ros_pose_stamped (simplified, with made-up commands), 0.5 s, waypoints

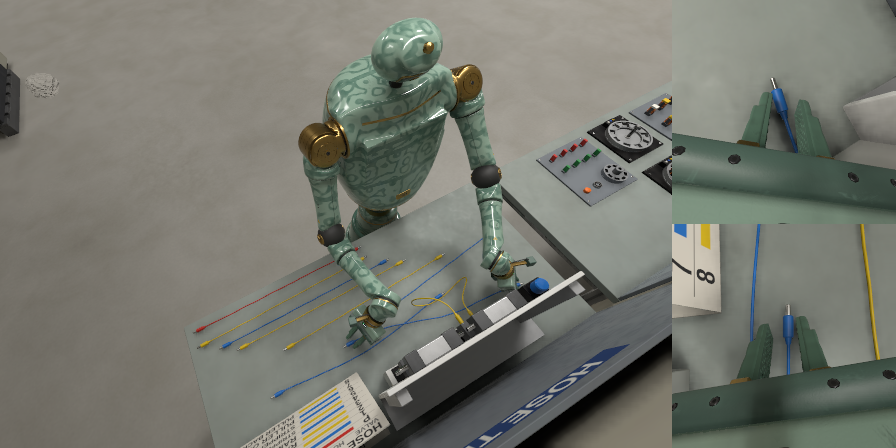R 461 -385 39, 10 -61 -79, -99 -15 -1, 26. L 568 215 29, 39 48 -79, 77 -63 -1, 26. Base. Camera 629 -458 1132, -47 18 -86, 47 88 -6
right_pose: {position: {x: 0.4610, y: -0.3849, z: 0.0387}, orientation: {x: 0.717, y: -0.616, z: 0.249, w: 0.210}}
right_gripper: {position: 0.0263}
left_pose: {position: {x: 0.5679, y: 0.2150, z: 0.0286}, orientation: {x: -0.855, y: -0.403, z: -0.293, w: 0.142}}
left_gripper: {position: 0.0256}
base: {forward: 0.0000, left: 0.0000, turn_left: 0.000}

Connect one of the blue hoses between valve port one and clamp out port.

right_pose: {position: {x: 0.4621, y: -0.3922, z: 0.0154}, orientation: {x: 0.691, y: -0.645, z: 0.241, w: 0.220}}
left_pose: {position: {x: 0.5709, y: 0.2177, z: 0.0153}, orientation: {x: -0.856, y: -0.403, z: -0.293, w: 0.140}}
base: {forward: 0.0001, left: 0.0000, turn_left: 0.000}
